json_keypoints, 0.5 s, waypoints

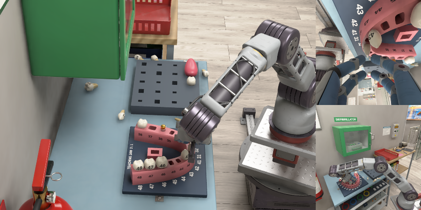R 809 -226 111, -62 -27 -74, 34 -94 7, 9, tips 18 -13 146, 18 13 147, -18 12 147, -18 -12 147. Base. Camera 1925 144 1100, -73 -32 -60, -41 91 3
{"arm": {"points": [883.5, -192.6, 199.9, 804.4, -211.9, 110.5, 814.3, -239.2, 112.4], "thumb": [18.3, -12.5, 146.4], "index": [18.4, 12.6, 146.6], "middle": [-18.4, 12.0, 146.6], "ring": [-18.4, -12.3, 146.6]}, "base": [0.0, 0.0, 0.000]}

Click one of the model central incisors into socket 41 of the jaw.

{"arm": {"points": [863.7, -210.2, 210.1, 800.4, -218.0, 107.9, 805.7, -237.3, 108.1], "thumb": [18.3, -5.0, 146.4], "index": [18.4, 4.8, 146.6], "middle": [-18.4, 4.3, 146.7], "ring": [-18.4, -4.6, 146.6]}}
